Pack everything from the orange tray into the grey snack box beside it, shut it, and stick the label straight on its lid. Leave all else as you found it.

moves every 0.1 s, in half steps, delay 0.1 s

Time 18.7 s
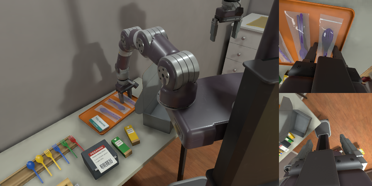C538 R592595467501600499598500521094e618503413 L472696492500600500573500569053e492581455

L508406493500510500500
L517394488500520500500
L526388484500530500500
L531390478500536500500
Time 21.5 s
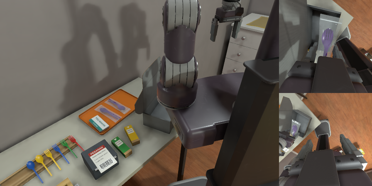C538 R592595467501600499598500521094e618503413 L533652453500600500587500452053e532529437

Re499498502 L490590501e494584548
Re501500504 L488568502e492566528
L492536500
L498512499
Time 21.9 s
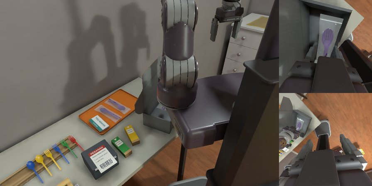C538 R592595467501600499598500521094e617503413 L531670454500600500588500452053e530543444

hold
hold
L496526499
Re500500500 L492554500e493552540
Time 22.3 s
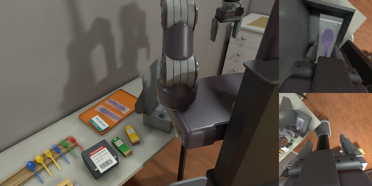C538 R592595467501600499598500521094e617503413 L531671454500600500587500452053e530545445

L490576501500498500500e491574553
Re498500501 L490586501e492584542
L492576500
L496556499
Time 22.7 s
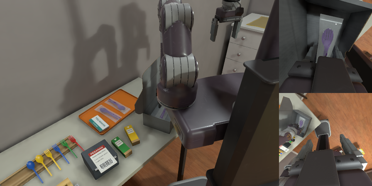C538 R592595467501600499598500521094e617503413 L529687454500600499588500452053e528562454

L497544497
L498536499500500500513
L498520501
L500506500
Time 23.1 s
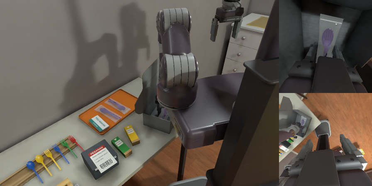C538 R592595467501600499598500521094e617503413 L528697454500600499588500452066e528570456

hold
hold
hold
hold
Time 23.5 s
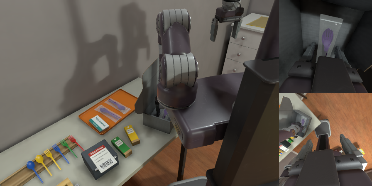C538 R592595467501600499598500521094e617503413 L528697454500600500588500452066e528570456

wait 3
L499498498
hold
hold
L501472498
L503440497
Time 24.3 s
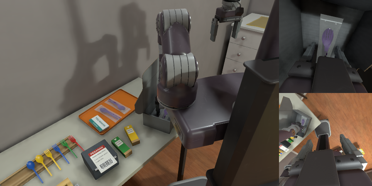C538 R592595467501600499598500521094e617503413 L528696454500600499588500452066e528570456

L505414494
L506400494
L508392493500500500500
Re500502500 L506392494500498500500e506396465
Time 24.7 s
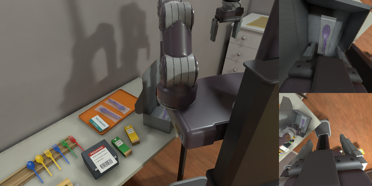C538 R592595467501600499598500521094e617503413 L529678454500600500588500452066e528553451

Re502502499 L504392493498494501500e503396461
L502392493498488501500e501400443
Re499498502 L498392492498482501500e497406428
L495392491498478501500
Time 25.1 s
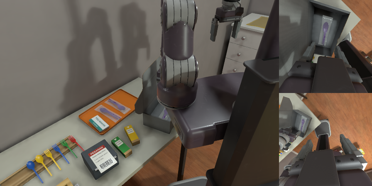C538 R592595467501600499598500521094e617503414 L530652453500600501591500459066e529526437

L495392491499476498500
L495392491499474498500
L493392492498474501500
L484394496498474501500
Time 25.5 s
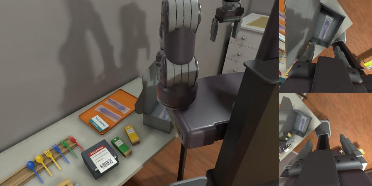C538 R592595467501600499598500521094e617503413 L528629452500600501597500477066e528511416

L462406507498470501500
L441422518498468501500
L421448530498470501500
L407476537498472501500
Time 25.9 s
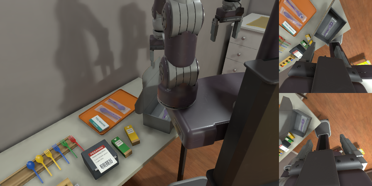C538 R592595467500600499598500521094e617503413 L517612455500600501600500498066e525506406

L402502541498472501500
L403520538498472501500
L410542534501472502500
L420560531501470504500
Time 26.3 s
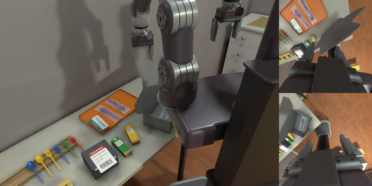C538 R592595467500600499598500521094e617503413 L499615463501600500599499516066e518509414

L432576525501470504500
L441588520501472502500
L448594516501472502500
L451594517501472502500
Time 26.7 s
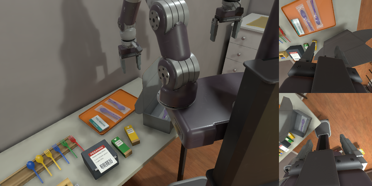C538 R592595467500600499598500521094e617503413 L484634468501600499592499539066e504522430

L453594517501472502500
L452596515502472501500
L454596514503472503500
L454594514501472504500
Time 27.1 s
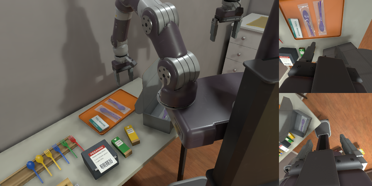C538 R592595467501600499598500521094e617503413 L473655472501600500582500557066e493538440

L453594517501472502500
L455592516502472501500
L462578514502476501500
L471558509501482502500
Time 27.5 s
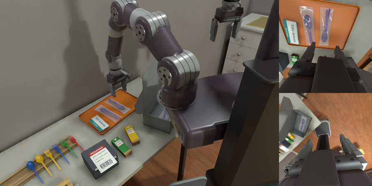C538 R592595467501600499598500521094e617503413 L464673476501600500570500571066e485556445

L485530505
L496510499
hold
hold
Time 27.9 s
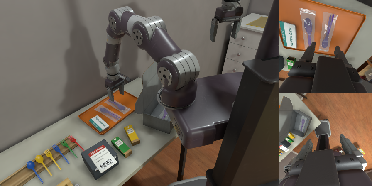C538 R592595467501600499598500521094e618503413 L462678476500600500567500574066e484561446

hold
L502498499
hold
L504496499
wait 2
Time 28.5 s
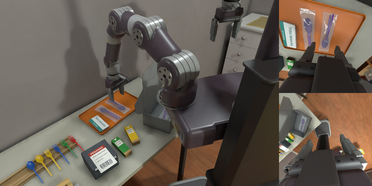C538 R592595467501600499598500521094e617503413 L462678476500600500567500574066e484561446

L502498499
hold
L499514502
L494542506500498500500
L492562507
